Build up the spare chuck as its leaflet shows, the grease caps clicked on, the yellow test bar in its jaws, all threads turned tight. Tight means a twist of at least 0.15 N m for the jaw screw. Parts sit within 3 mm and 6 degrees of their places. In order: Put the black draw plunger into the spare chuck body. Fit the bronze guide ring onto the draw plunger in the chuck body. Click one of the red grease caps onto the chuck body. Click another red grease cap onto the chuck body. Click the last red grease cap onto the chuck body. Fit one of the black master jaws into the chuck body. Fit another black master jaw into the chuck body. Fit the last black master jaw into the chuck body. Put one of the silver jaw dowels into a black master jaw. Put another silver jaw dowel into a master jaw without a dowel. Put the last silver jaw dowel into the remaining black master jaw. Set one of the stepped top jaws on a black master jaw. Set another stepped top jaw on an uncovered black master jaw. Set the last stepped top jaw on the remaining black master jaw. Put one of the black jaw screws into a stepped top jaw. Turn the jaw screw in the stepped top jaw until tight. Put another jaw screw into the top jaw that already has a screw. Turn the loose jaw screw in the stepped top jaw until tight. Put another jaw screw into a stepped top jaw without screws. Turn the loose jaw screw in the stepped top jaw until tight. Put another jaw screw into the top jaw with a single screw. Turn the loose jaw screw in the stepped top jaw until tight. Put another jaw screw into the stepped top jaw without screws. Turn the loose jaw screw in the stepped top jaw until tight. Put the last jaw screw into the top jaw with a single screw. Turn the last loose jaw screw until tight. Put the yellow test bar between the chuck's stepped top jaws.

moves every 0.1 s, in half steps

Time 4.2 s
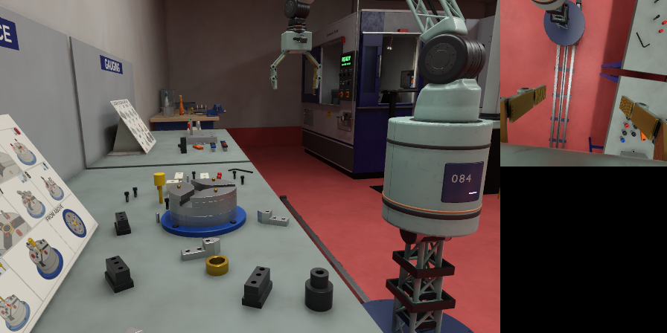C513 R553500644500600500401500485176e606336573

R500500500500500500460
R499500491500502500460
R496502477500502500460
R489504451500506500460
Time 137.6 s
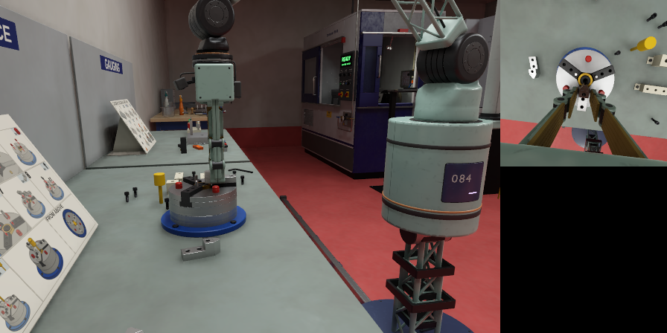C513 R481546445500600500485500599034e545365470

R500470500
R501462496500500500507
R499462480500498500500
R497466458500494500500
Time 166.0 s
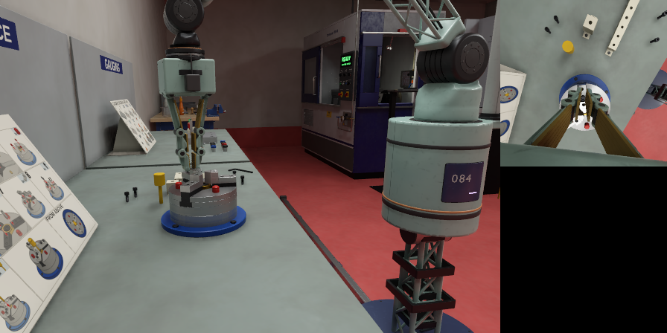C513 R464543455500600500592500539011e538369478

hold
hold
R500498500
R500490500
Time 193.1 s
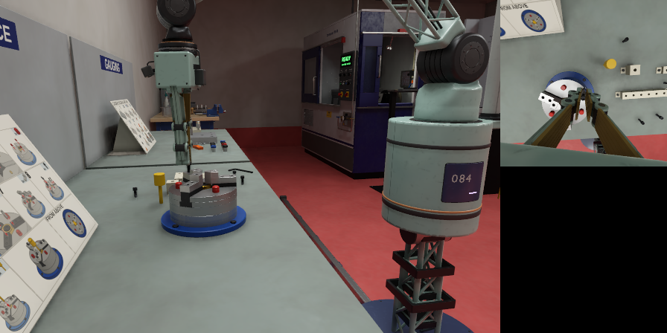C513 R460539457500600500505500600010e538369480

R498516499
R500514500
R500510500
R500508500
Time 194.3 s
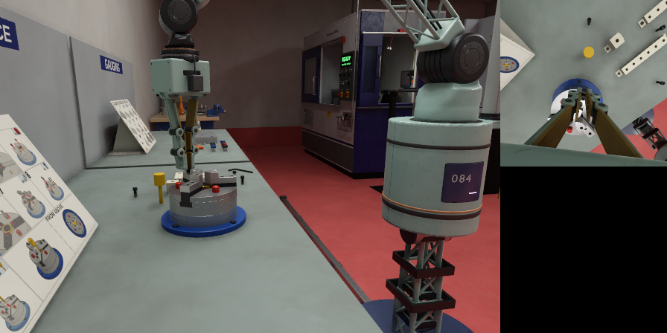C513 R460543459499600500568501574010e536370480

R500500500
hold
hold
hold
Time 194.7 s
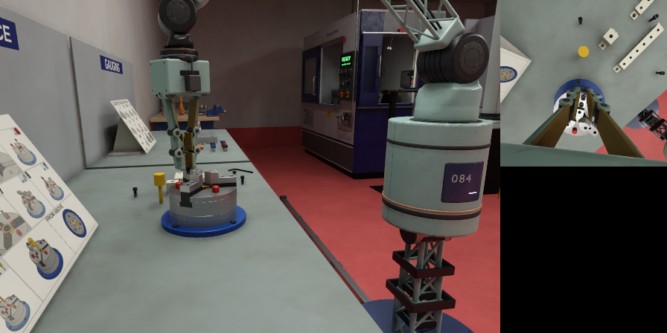C513 R460543459500600500572500569018e536370480

R500496500
R500488500
R503480497500494500540
R508476490500476500540
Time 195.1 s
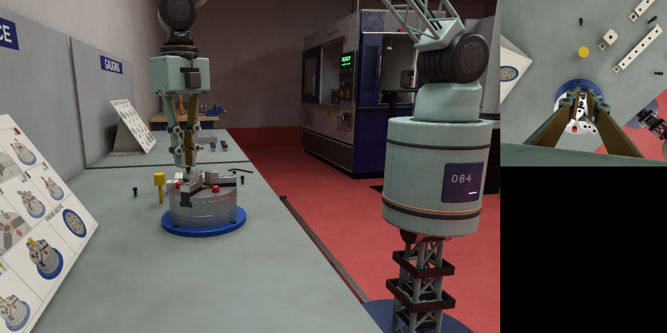C513 R460540458500600500571500571018e537369480

R513478479500454500540
R517484472500438500540
R521492469500428500540
R523496468501424498540
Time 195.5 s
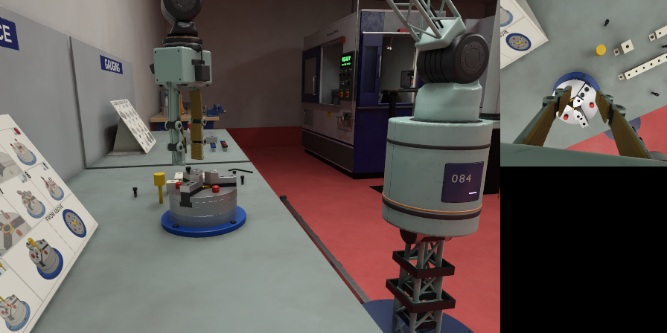C513 R464537453499600500536500593072e541366478

R524496467501424498540
R522500466500426500540
R521502468498426499540
R521506468498424499540
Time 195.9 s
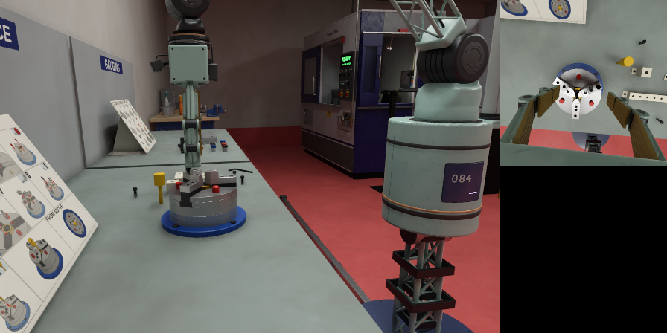C513 R469537446500600500482500598130e544365473

R519508469499428497540
R517514472501438498532
R513524477500452500500
R509540488498474499500
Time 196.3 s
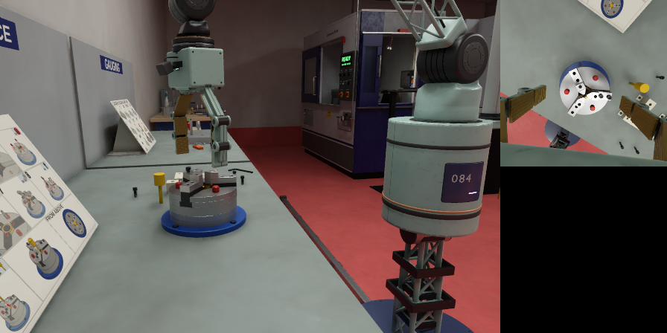C513 R472540440500600501440499580176e544366469

R503552497
R499550502
R503534499
R509514493
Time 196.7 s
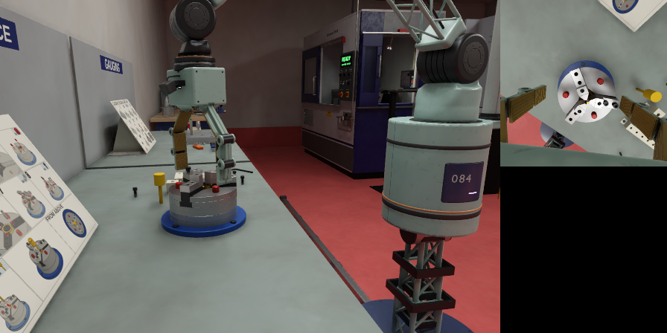C513 R473549440501600500437500578176e539372467

R513506488499500502500
R519500497
R525498508
R531498514
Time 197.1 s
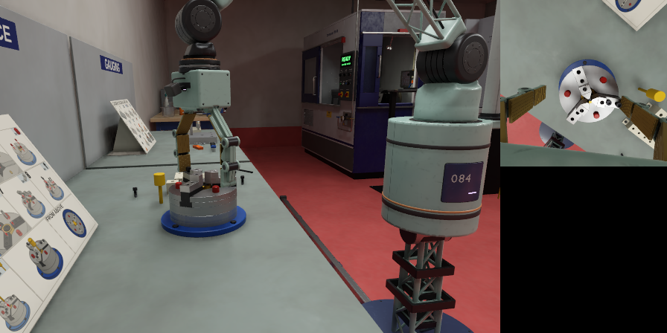C513 R475550440500600500436500577176e540370467

R526498515
R511500511
R493500502
R472500483
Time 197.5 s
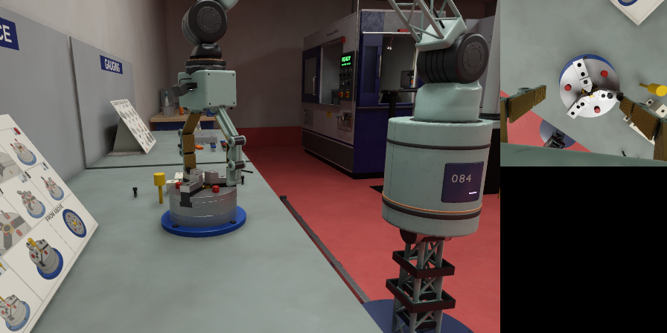C513 R477550442500600499437501577176e541370469

R465498469
R479500472
R501500486
R520500499
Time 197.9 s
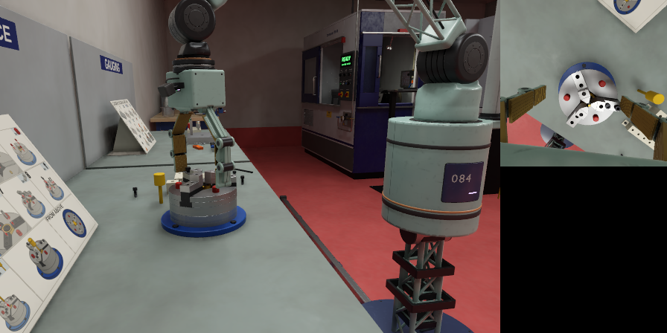C513 R472550438501600500437500578176e539372466

R530500512
R538500519
R536500518
R527500508
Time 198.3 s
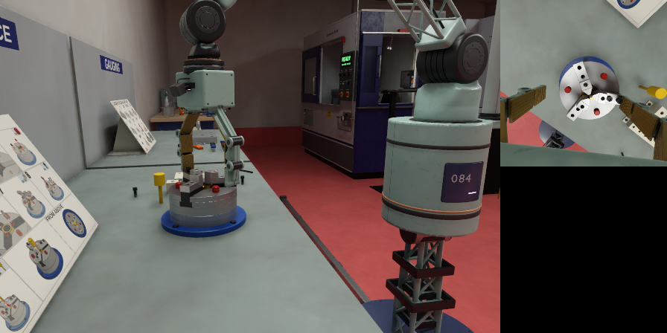C513 R477550442499600499436500577176e541369468

hold
R510498496
hold
hold
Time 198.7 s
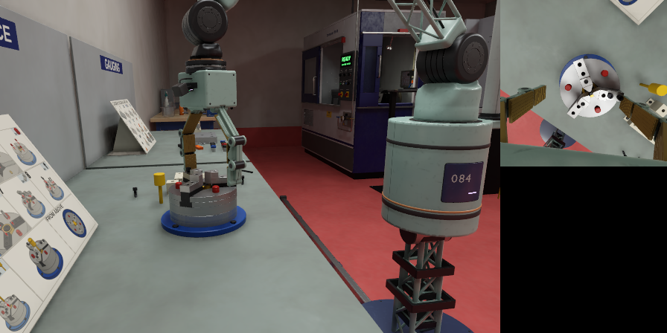C513 R478550443500600499437501577176e541369469

R505500498
R495500502
R480500492
R465500475
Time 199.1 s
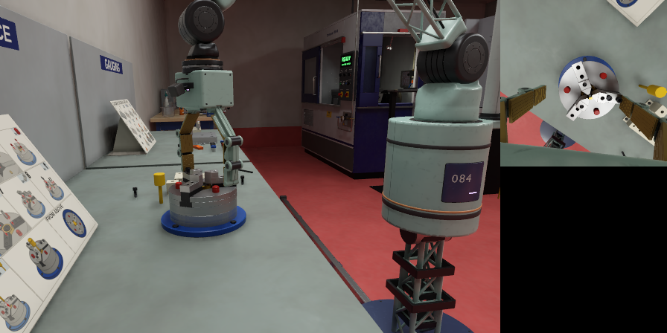C513 R475550441500600500437501578176e540370468

R471500469
R492500477
R513500494
R526500506
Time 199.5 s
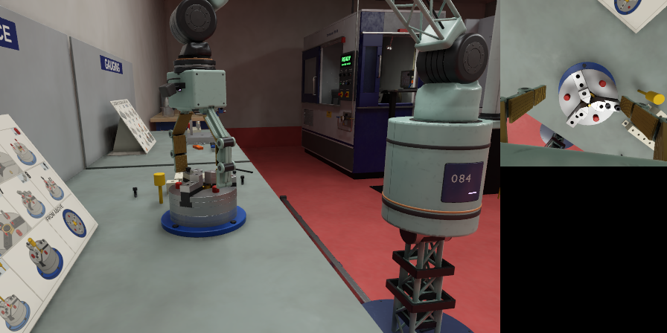C513 R473550439500600500437500577176e539372466

R535500516
R539500520
R526498517
R510498513
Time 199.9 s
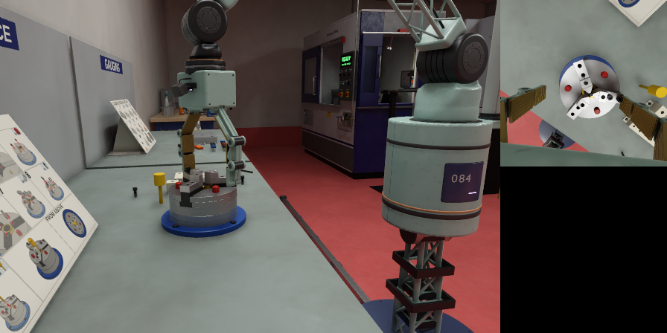C513 R477550442500600499436501577176e541369469

R485500494
R467500476
R471500471
R491500479
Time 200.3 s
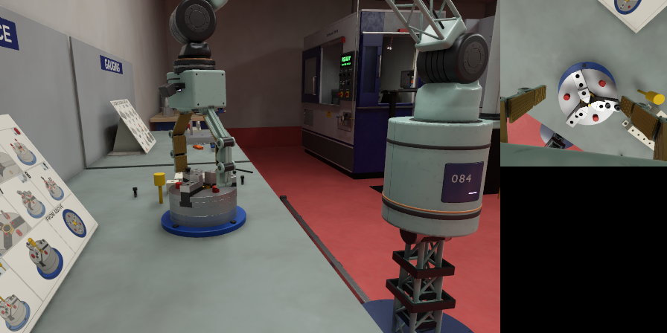C513 R472550438501600500437500578176e539372467

R513500494
R526500506
R535500516
R539500522
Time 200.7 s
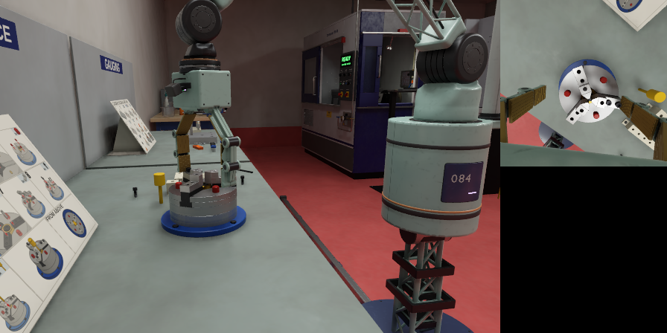C513 R475550441500600499435500576176e540371467

R529500520
R512500513
R487500495
R467500476
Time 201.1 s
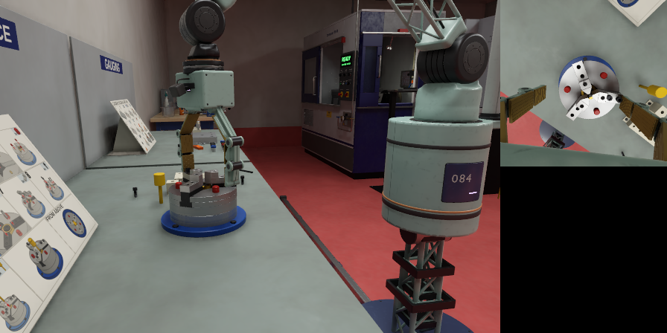C513 R475550441500600499437500577176e540370468

R469498468
R492500477
R513500494
R527502508
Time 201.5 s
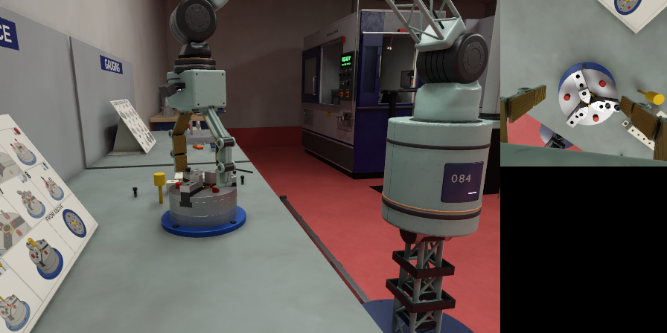C513 R473550439500600500437500577176e539372466

R535502516
R539500520
R526500517
R508500512
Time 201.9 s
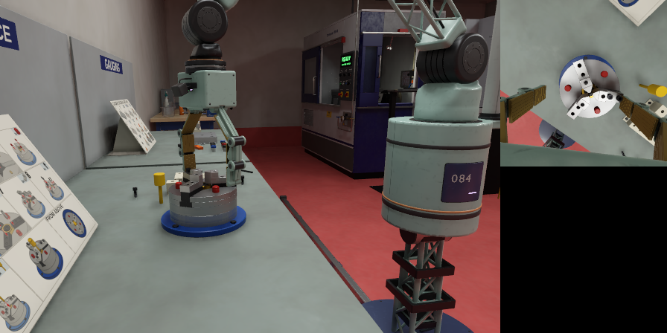C513 R477550443500600499436500577176e541369469

R483500493
R465500475
R471500469
R492502477
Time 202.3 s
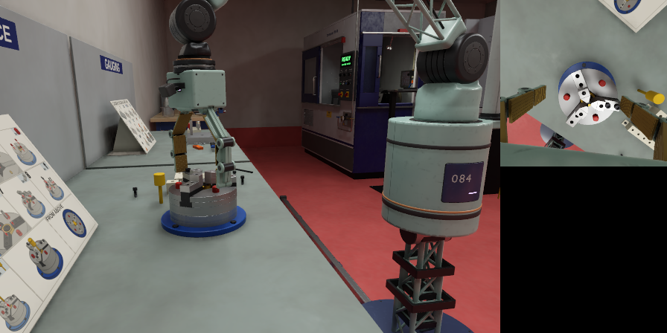C513 R472550438501600500437500578176e539372466

R513502494
R527502508
R536502517
R539500520
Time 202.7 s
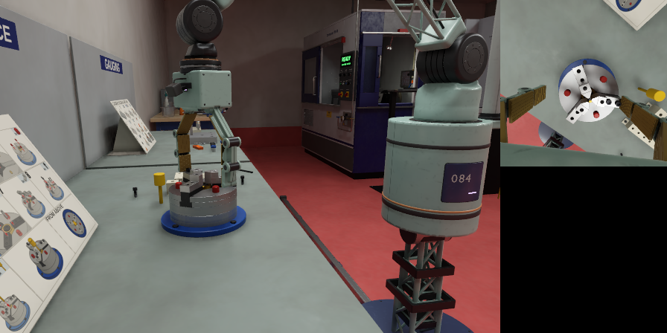C513 R475550441499600500436500577176e540371467

R531500514
R522500504
hold
R510500496
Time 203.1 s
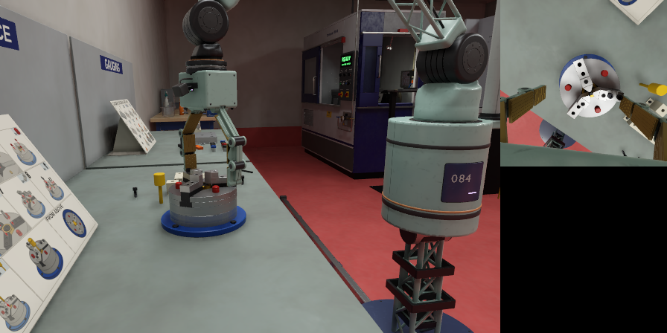C513 R478550443500600500437500577176e541369469

hold
R508500497
R500500500
R488500497
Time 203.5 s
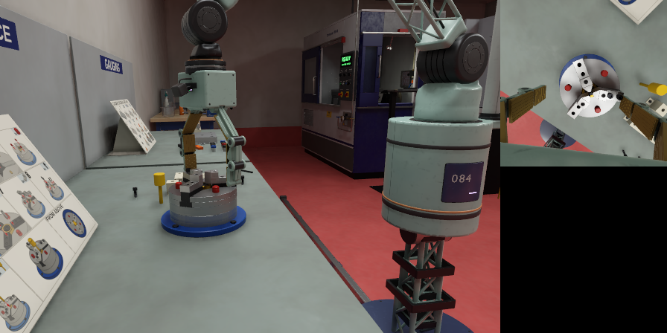C513 R477550442500600500437500578176e541369468

R471500482
R466502471
R483502474
R505502487
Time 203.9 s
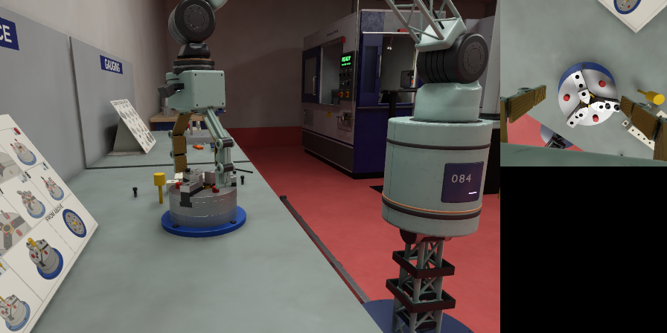C513 R472550438501600501437500578176e539373466

R521500502
R532500513
R538500519
R536500517
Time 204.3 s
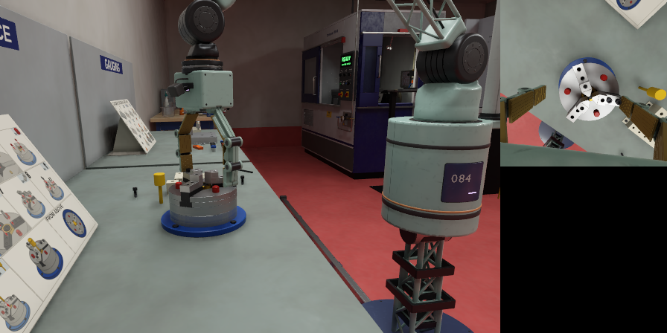C513 R476550442499600499436500577176e541370468

R527500508
hold
hold
hold
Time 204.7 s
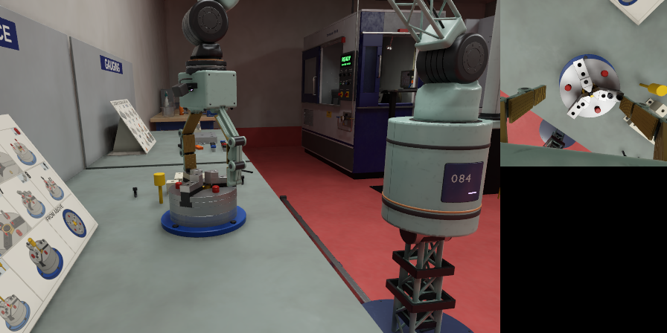C513 R478550443500600500436500577176e541369468

R502500501
R493500502
R475500486
R464500471
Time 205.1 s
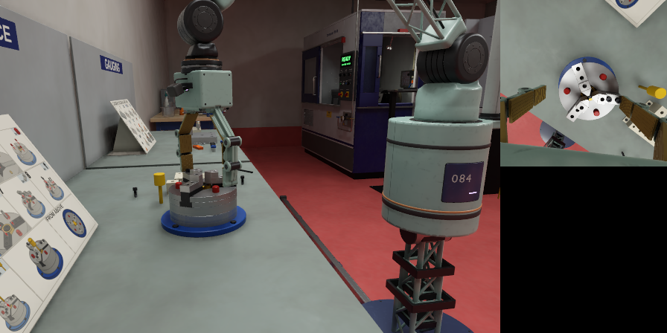C513 R474550440500600500437500578176e540370468

R477500471
R500502485
R520502499
R529502509
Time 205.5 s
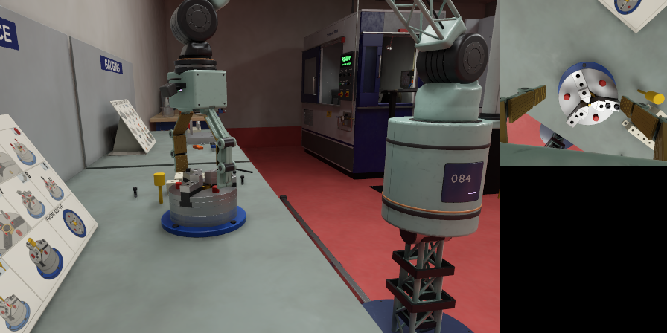C513 R473550439500600500436500577176e540372466

R536502518
R538500519
R522500515
R503500508
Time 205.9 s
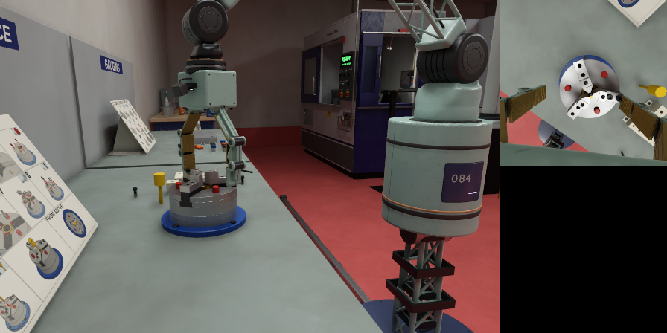C513 R477550442499600500436500577176e541369468

R478502489
R465502473
R477500471
R500500483
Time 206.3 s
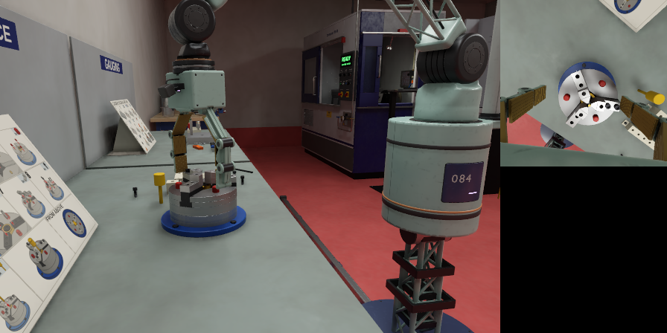C513 R472550438501600501437500578176e539373466

R518500498
R529500509
R536500518
R539500520
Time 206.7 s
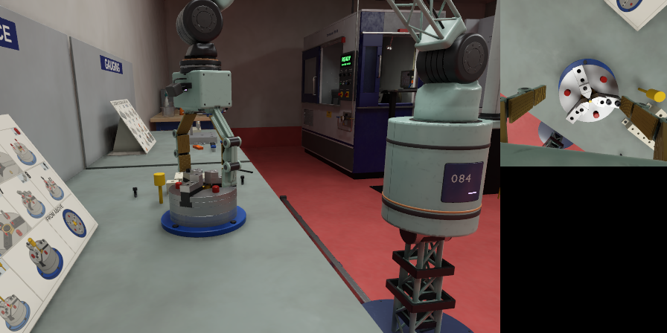C513 R475550441500600500435500576176e540371467

R533500513
R522500504
hold
hold
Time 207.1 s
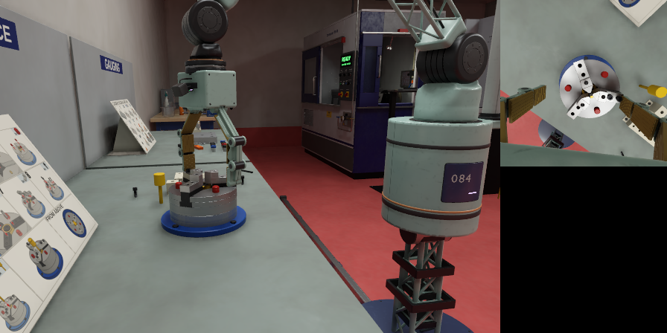C513 R477550442500600500435500576176e541369468

R506502502
R497502503
R478502489
R465500473
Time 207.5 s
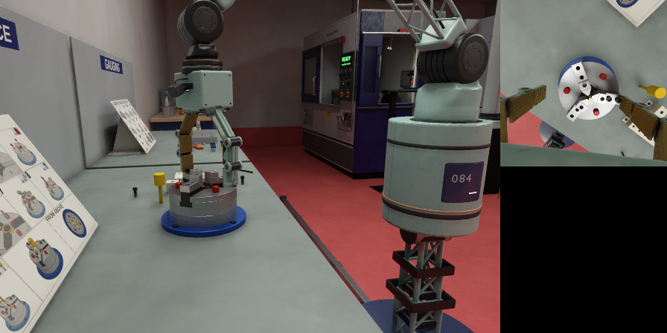C513 R474550441500600500437500577176e540371468

R476500469
R498502482
R516500498
R529502509
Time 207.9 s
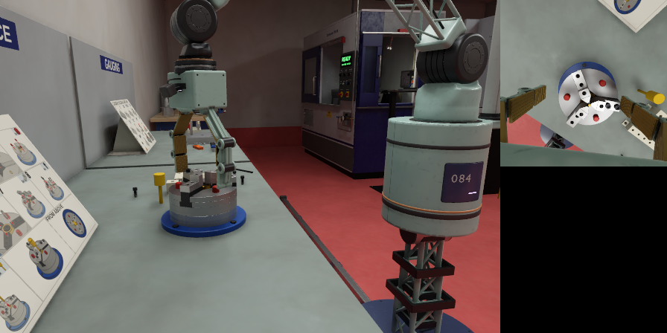C513 R473550439500600500437500577176e539372466

R536500518
R538500519
R523502518
R504502510
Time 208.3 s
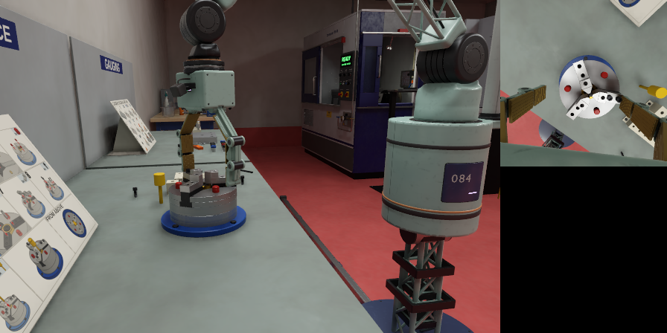C513 R477550442500600500435500576176e541370468

R482502491
R465500473
R475500471
R498500482
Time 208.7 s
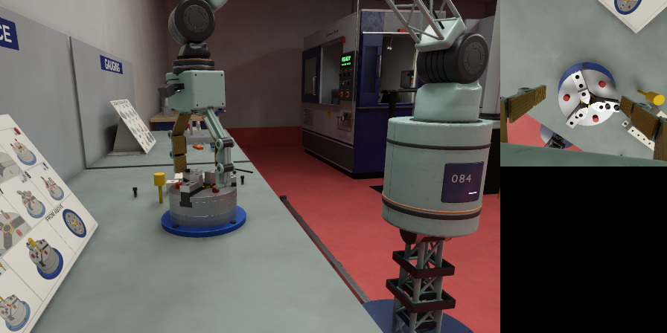C513 R472550438501600501437500578176e539373466

R520500499
R530502512
R538500519
R539500520
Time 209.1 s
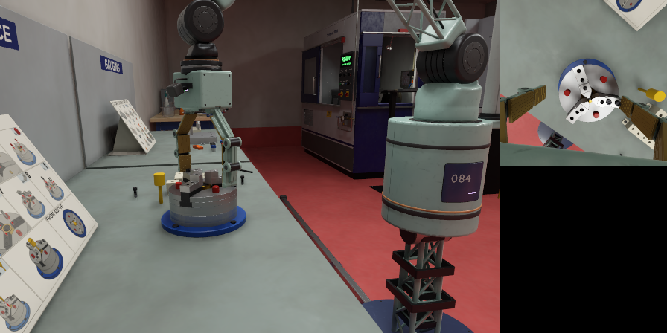C513 R476550441499600500435500576176e541370467

R532500513
hold
hold
hold
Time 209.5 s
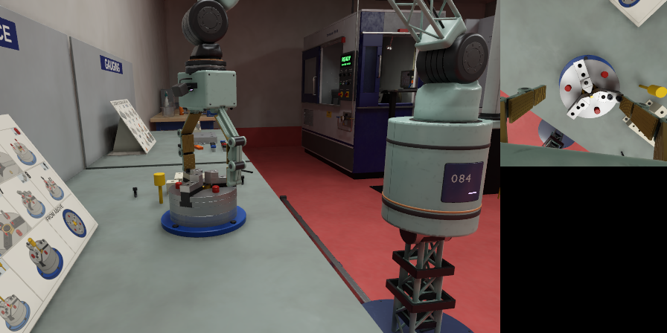C513 R477550442499600500435500576176e541369468

R507502503
R503502510501500498500
R506500517500478500500
R511500522500450500500
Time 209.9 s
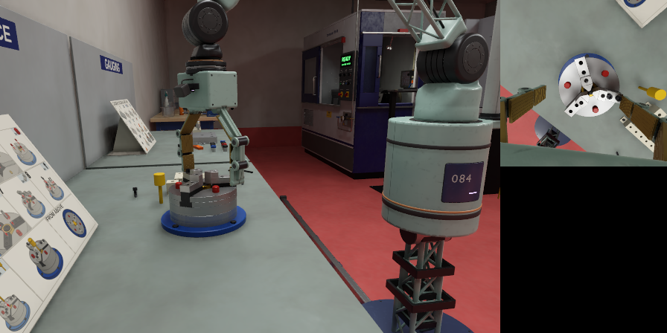C513 R478550444500600500427500569176e541369469

R517498528500430500500
R520500532500428500500
R525500525500454500500
R527500513
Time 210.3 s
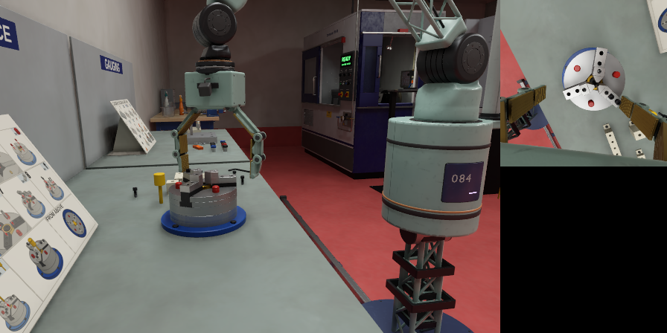C513 R482550450499600499406499534176e542367472

R527500507501500498500
R533500503501508496500
R527500485501532496500
R518500464503558497500
